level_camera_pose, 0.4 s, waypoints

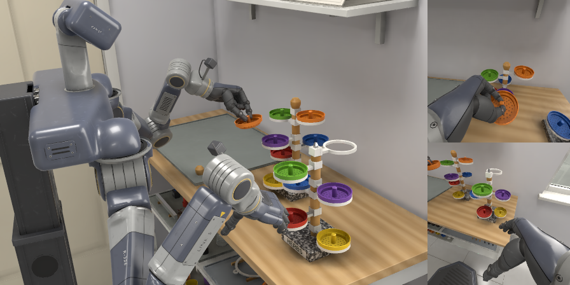R 40 558 909, -27 87 41, 90 8 42, 96, tips 15 -12 123, 21 106 124, 4 106 125, -13 107 122, -28 104 102. L 65 482 1396, 52 78 -35, -65 9 -76, 1, tips 15 -34 124, 16 -56 126, 6 -45 63, -10 -42 56, -22 -42 51. Base. Camera 1631, -3 37 93, 100 7 0
R510640477473587541590508542096t500500500i500500500m500500500r500500500l500500500 L516620599552578465435509424001t500500500i500500500m500500500r500500500l500500500 B500500500

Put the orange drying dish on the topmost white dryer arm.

L533617581545581462429506430001t502487495i502515494l501501501
